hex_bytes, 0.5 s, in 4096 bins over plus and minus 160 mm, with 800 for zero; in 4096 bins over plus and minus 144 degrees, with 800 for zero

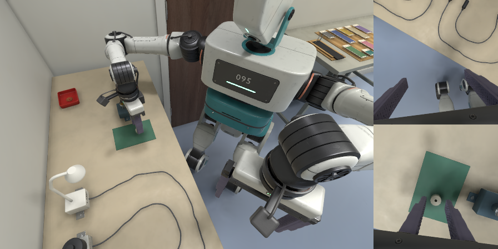R -175 612 461, 0 100 0, -52 0 85, 42. L 153 439 111, 0 100 0, -86 0 51, 128. Base. Camera 654, 3 79 61, 100 -4 0

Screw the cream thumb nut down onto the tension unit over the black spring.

8067FB924800800800AB8800800800800800800000800800800
